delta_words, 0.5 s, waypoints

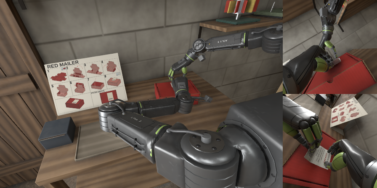R 186 432 732, -1 100 0, -100 -1 3, 34, tips 15 22 124, 21 71 125, 4 72 125, -13 72 122, -27 74 109. L 192 428 656, 13 67 73, -3 74 -67, 0, tips 15 -41 125, 21 -52 125, 4 -51 126, -13 -47 122, -28 -49 110. Base. Camera 1379, -4 57 82, 100 8 0

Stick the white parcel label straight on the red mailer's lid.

R down 7 open 1i500501500m500500500r500501500l500500500 L left 1 cw 1 tipleft 1t499492497i500506498m500503498r500500500l500500500 B500500500
